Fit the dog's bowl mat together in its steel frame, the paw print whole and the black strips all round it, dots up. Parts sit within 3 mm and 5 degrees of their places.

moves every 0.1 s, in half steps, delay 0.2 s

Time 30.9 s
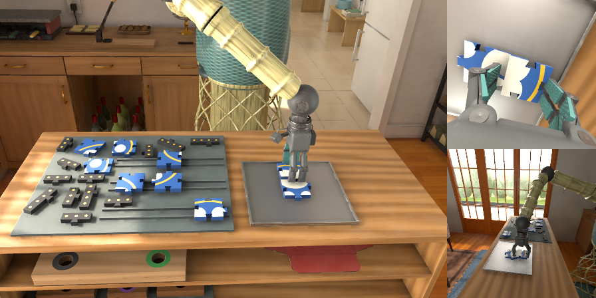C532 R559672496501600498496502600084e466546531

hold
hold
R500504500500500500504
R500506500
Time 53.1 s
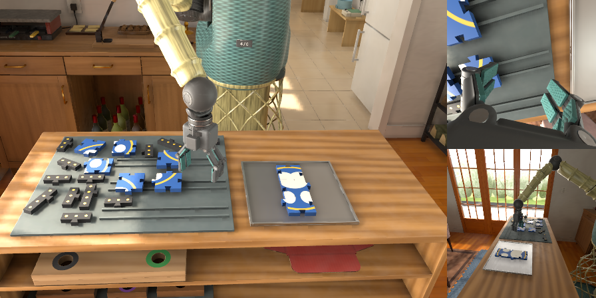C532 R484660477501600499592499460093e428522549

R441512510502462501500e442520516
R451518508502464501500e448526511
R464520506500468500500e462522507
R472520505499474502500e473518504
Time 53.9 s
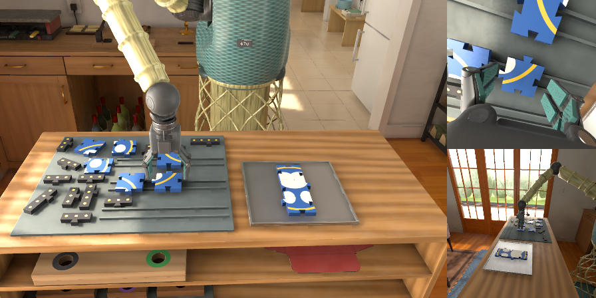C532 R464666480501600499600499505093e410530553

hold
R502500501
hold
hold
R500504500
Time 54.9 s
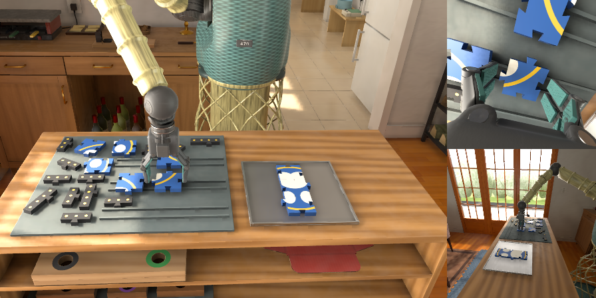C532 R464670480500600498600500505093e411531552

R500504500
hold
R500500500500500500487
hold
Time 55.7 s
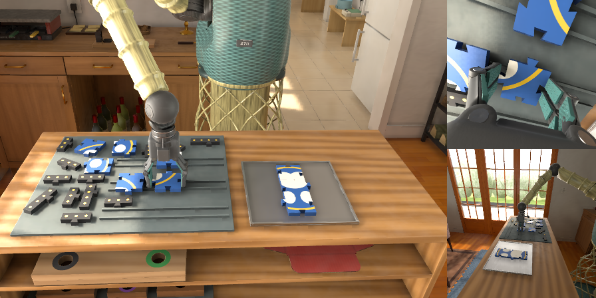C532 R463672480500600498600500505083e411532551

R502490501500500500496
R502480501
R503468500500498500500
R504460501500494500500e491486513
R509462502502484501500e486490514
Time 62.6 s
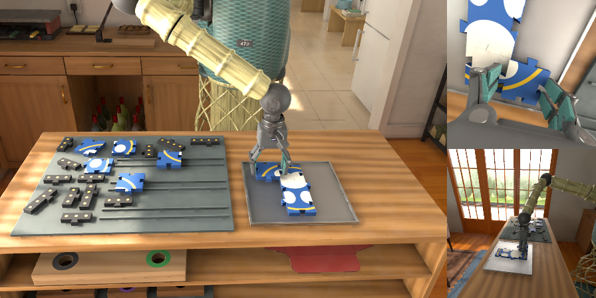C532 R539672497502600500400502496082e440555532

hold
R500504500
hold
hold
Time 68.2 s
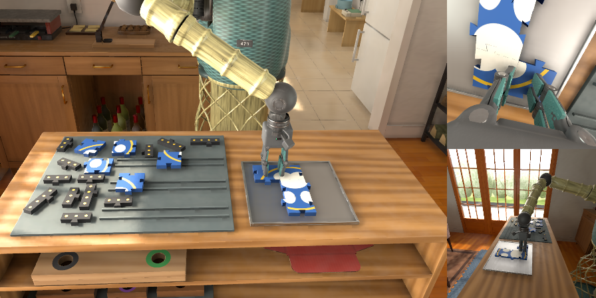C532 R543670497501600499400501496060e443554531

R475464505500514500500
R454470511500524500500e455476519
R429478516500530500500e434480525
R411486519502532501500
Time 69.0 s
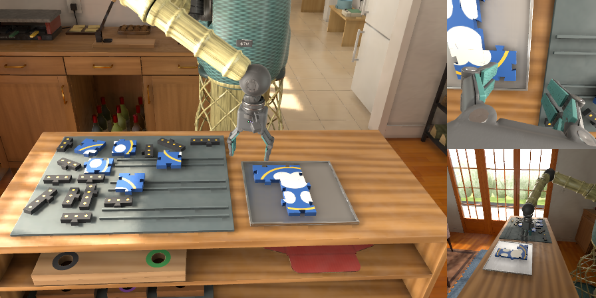C532 R519660502501600499404501528094e419543542

R400500522502532501500e422490549
R400500522502532501500e421492553
R400500522502532501500e421494556
R398500521502532501500e423496560
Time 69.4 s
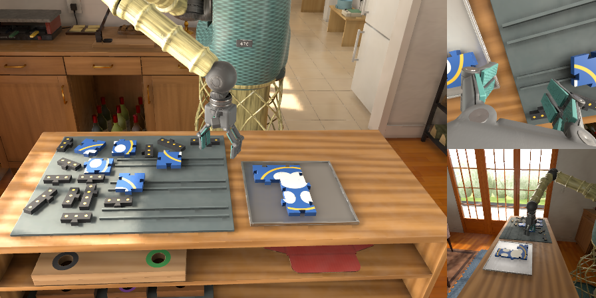C532 R496661507501600499414502551094e400541553

R398500521502534501500e423502563
R400498522502534501500e426502566
R400500522500532500500e426506571
R401500521499532502500e431508572
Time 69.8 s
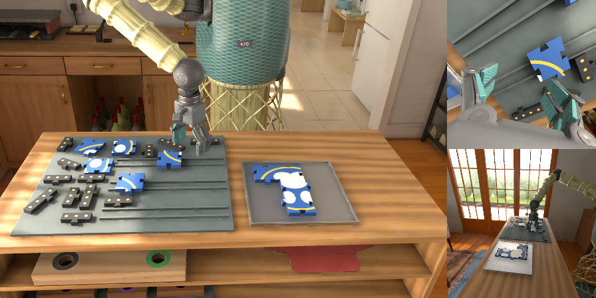C532 R474661511501600499430502572094e383542568

R399500520500532503500e435512573
R399498520502532501500e437514578
R400500522502532501500e440516580
R400500522502532501500e441522581
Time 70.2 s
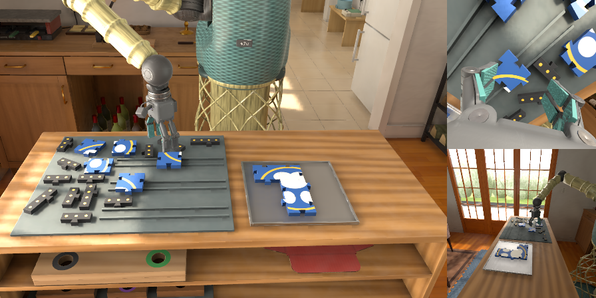C532 R451661516501600499450502587094e367545585

R401498521502532501500e446526582
R401498521500532503500e450528584
R405500519500532503500e453532583
R411500519500532503500e459536576
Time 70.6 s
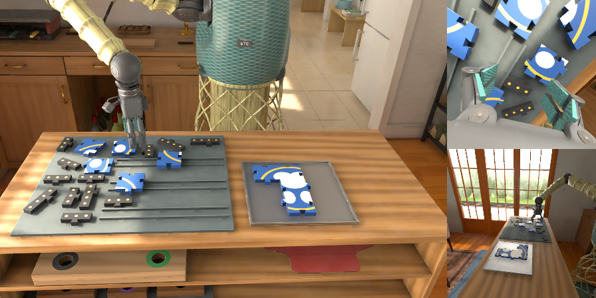C532 R428661521502600499473501596094e354551604

R418504517502534501500e466536568
R426508513502534501500e472532560
R438514511500532503500e480532546
R450520510500532503500
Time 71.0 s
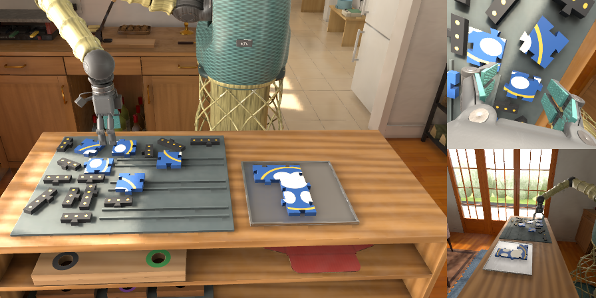C532 R409662525502600499498501600094e346559620

R459524508500528503500
R469524505502522501500
R480520504500514500500
R487514502
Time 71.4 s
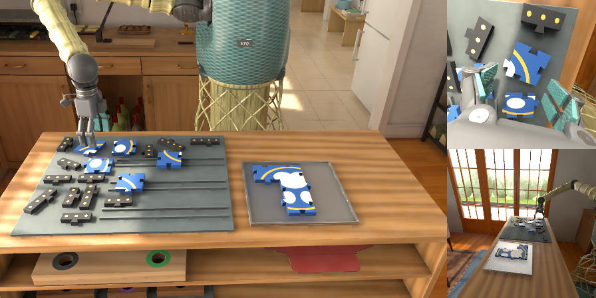C532 R398666527501600499521501598094e344564626

R493506502
R499502502
hold
hold
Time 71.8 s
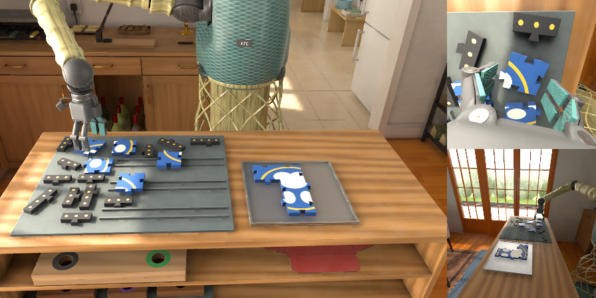C532 R395669528501600499525501597094e343566627

hold
hold
hold
R503498500
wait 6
R500502500
R498504499502502501500
R497508500
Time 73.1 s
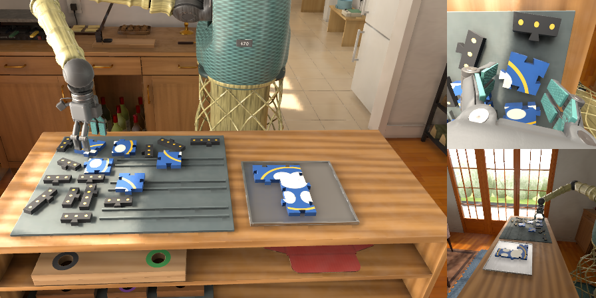C532 R396669528501600499525501597094e343566627

R497512500
R497514500499500502500
R500514500
R503512500
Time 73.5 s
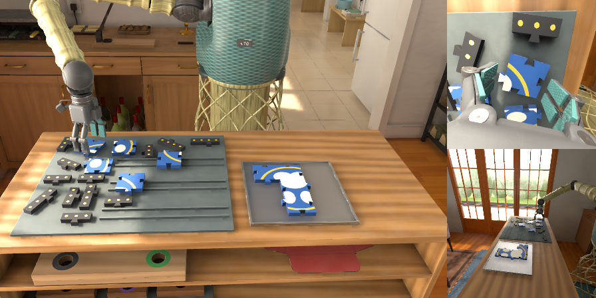C532 R395672527500600499526501597094e344565625

R503508500
hold
R500500500
R500500500500500500487
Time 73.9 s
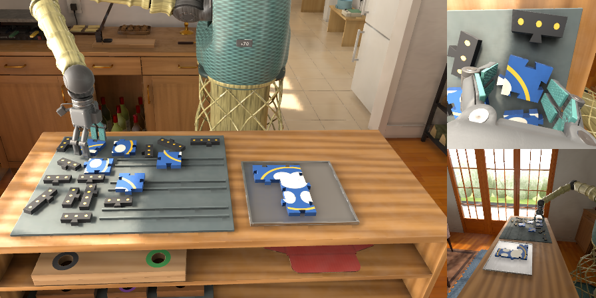C532 R395674527500600499526501597094e344565624

hold
hold
hold
R502500501500500500495
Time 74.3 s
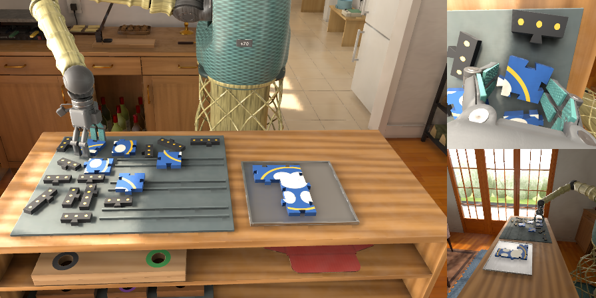C532 R394674527500600499526501597084e344565624

hold
hold
R502488501
R503476500
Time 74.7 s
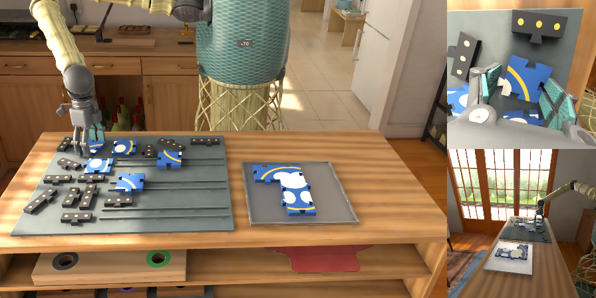C532 R394674527500600499526501597082e344565624

R506462500500502500500e497504513
R510454498500504500500
R528456495500508500500
R549462492500514500500
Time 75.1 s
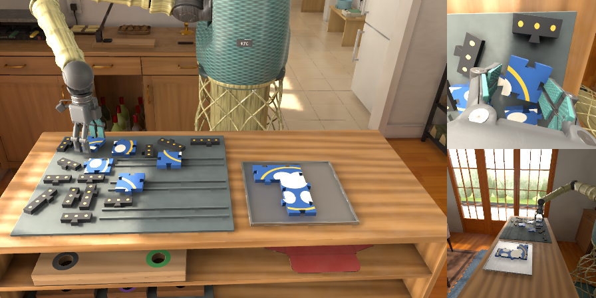C532 R395668527500600499527501596082e343566627

R577472487502518501500
R594484485500520500500e532450428
R605492484500520500500e539456417
R606496483500520500500e544458414
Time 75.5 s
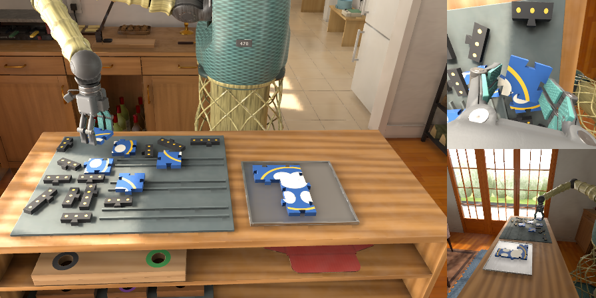C532 R408661525499600499537501593082e348556616

R608498481498520499500
R609500483500518497500
R612498482500520497500e561466410
R611498481498520499500e564474413
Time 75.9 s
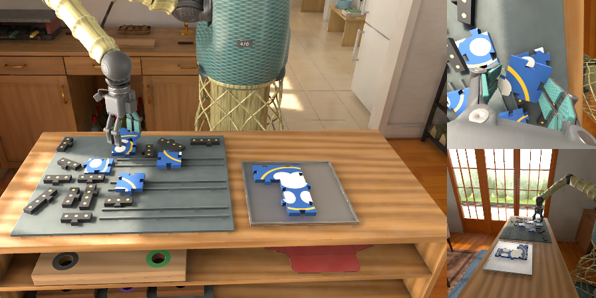C532 R431661521499600499551501586082e360546596

R608498481498520499500e568476416
R608498481500520497500e576478417
R608498481501520498500e574480422
R608498478500518500500e579486423
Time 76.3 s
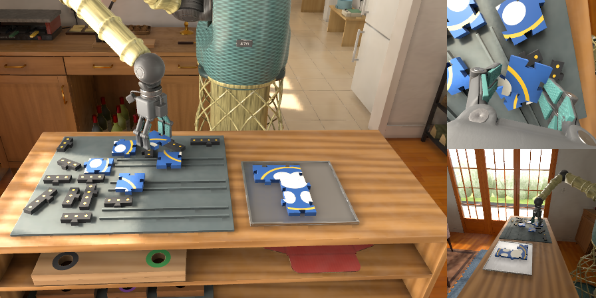C532 R455661517499600499564501577082e376540577

R608500481498518499500e582486428
R608500481498520499500e585486433
R606498480498520499500e586490439
R609498480498520499500e590494440
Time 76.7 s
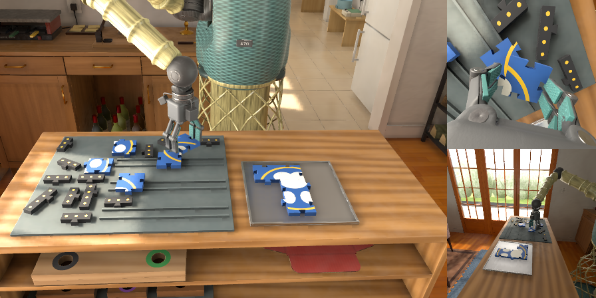C532 R479661513500600499574501567082e395536560

R609498480498520499500e589496445
R608498481498520499500e590498450
R608498481498518499500e591500454
R608500481501518498500e594502457
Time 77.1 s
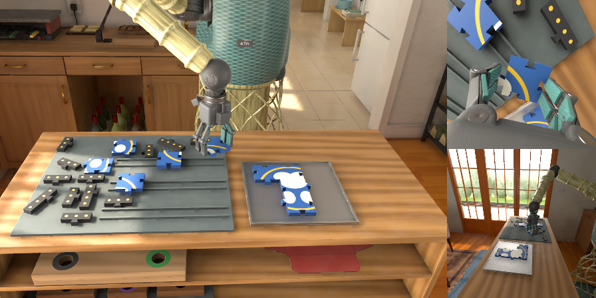C532 R503660509500600499584501555082e415535548

R608500481501520498500e592504463
R608500481498520499500e594506467
R606498483498520499500e593508471
R605496482498518499500e592508476
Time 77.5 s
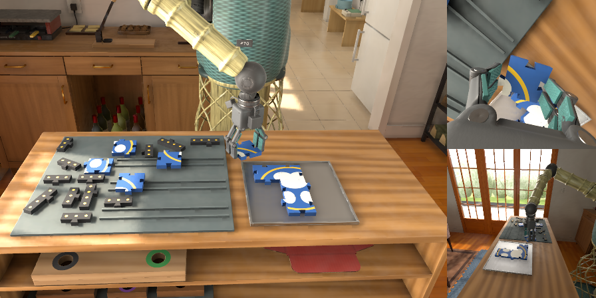C532 R528661505500600500591500541082e437536539

R604498483498518499500e591510480
R598502484498520499500e585512483
R588504486498520499500e580514486
R577508487498520499500e572514490
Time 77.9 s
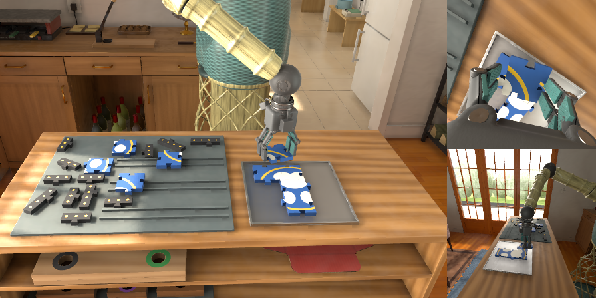C532 R551660501500600500596500528082e457538534

R566518488498520499500e563520491
R554526488500518500500
R543530492500516500500
R534528494498514499500
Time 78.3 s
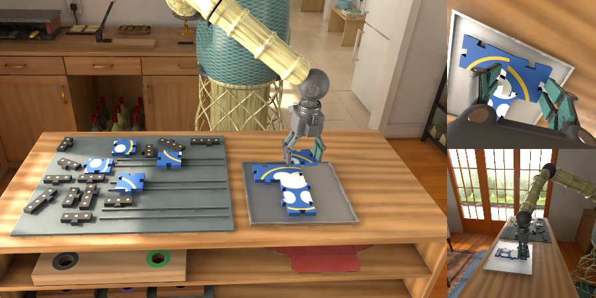C532 R567663498501600499599500512082e472543532

R521522497498508499500
R513514498
R506508500
R503504500
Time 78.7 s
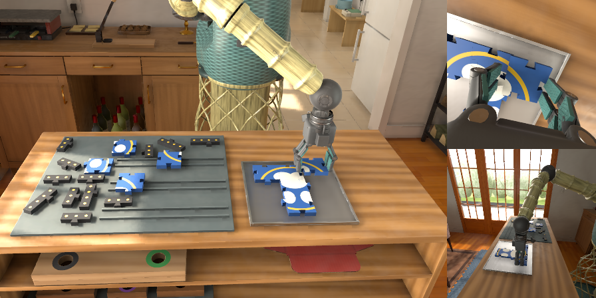C532 R574669497501600499600499504082e479546531

hold
hold
hold
hold
hold
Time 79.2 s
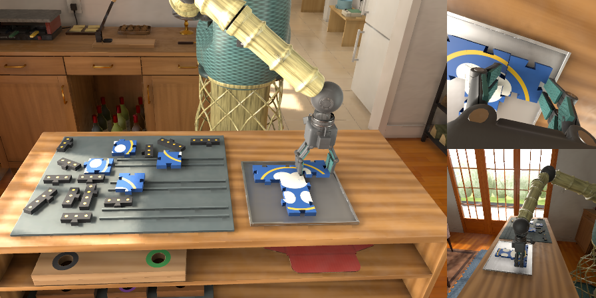C532 R574670497501600499600499504082e479546531

R497500500
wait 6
R500500500
R498500499e491506498
R498502499498502499500
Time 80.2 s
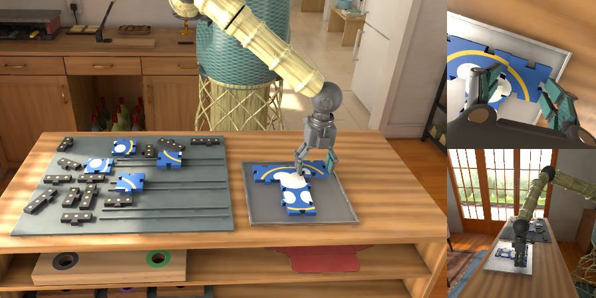C532 R574670497501600499600499504082e479546531

R499504502
R499506502500500500500
R502506501
R500506500
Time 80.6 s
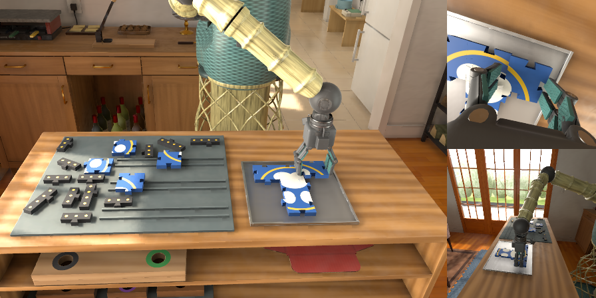C532 R574671497501600499600499503082e478547531

R500506500
R500504500
R500502500
hold
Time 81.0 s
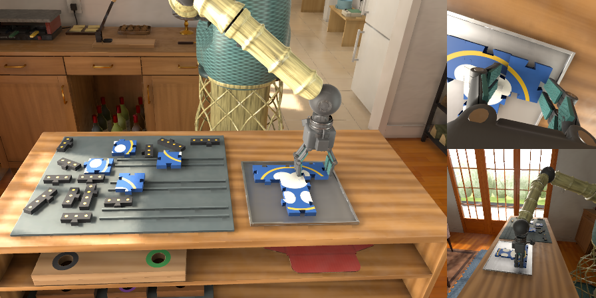C532 R574672497501600499600499504082e479548531

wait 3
R499498502
R500498503500498500500
R500498503500498500510
hold
hold
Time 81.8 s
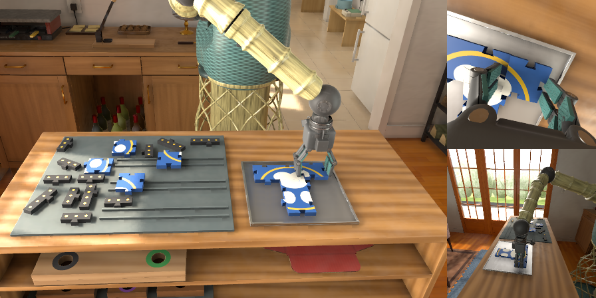C532 R574672497501600499600499505082e478548531

hold
R500498500
R500488500
R497478500
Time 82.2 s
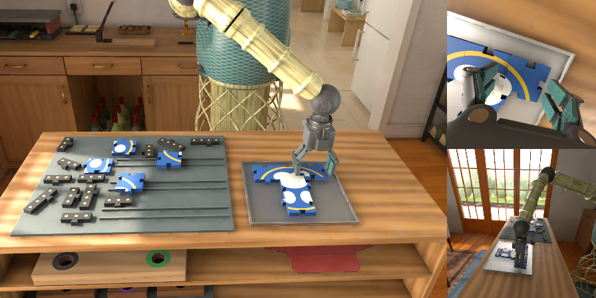C532 R574672497501600499600499505092e478548531

R490480497
R484488494
R487496494
hold
